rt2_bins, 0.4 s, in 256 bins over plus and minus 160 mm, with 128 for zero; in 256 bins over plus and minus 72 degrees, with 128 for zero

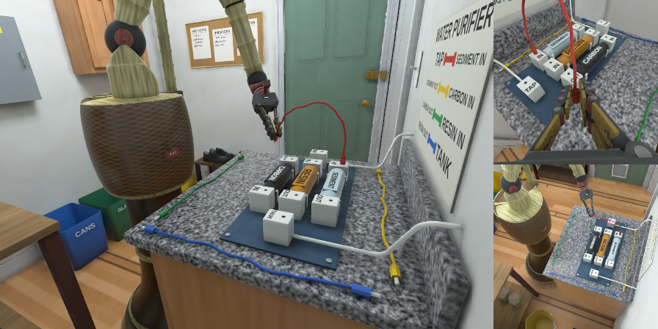R 451 280 134, 63 -47 -62, -59 -81 1, 14. Base. Camera 955 -459 357, -62 70 -36, 76 64 -6

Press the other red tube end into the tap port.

0 170 155 145 103 96 122 255 128 128 128
